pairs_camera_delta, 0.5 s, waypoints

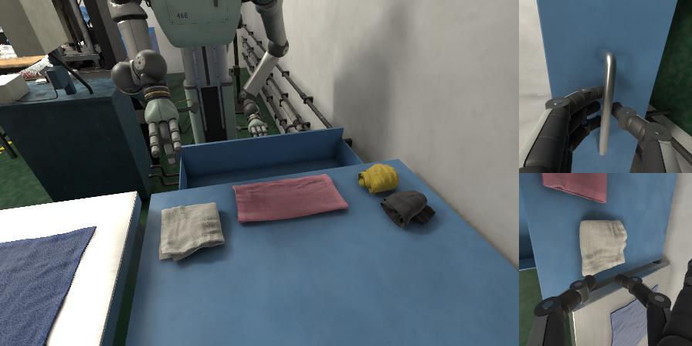R -217 -34 662, 22 98 3, 23 -2 -97, 24, tips 0 -22 145, 23 102 129, 0 20 146, -23 103 129. L 10 -121 1184, 21 80 -56, -3 58 81, 12, tips 0 15 144, 23 -8 145, 0 -15 147, -23 -9 145. Base. Camera 1378, -2 -78 -62

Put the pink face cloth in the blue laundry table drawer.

R: position x=+0 y=+0 z=+0 grip=-1 thumb thumb_x=+0 thumb_y=+0 thumb_z=+0 index index_x=+0 index_y=+1 index_z=-1 middle middle_x=+0 middle_y=+0 middle_z=+0 ring ring_x=+0 ring_y=+0 ring_z=+0 | L: position x=-4 y=-35 z=+18 rotation rx=+1.1 ry=-0.2 rz=+0.3 grip=+29 thumb thumb_x=+0 thumb_y=+15 thumb_z=+1 index index_x=+0 index_y=-20 index_z=+2 middle middle_x=+0 middle_y=-14 middle_z=+0 ring ring_x=+0 ring_y=-20 ring_z=+2 | base forward=+0 left=+0 turn_left=+0.0
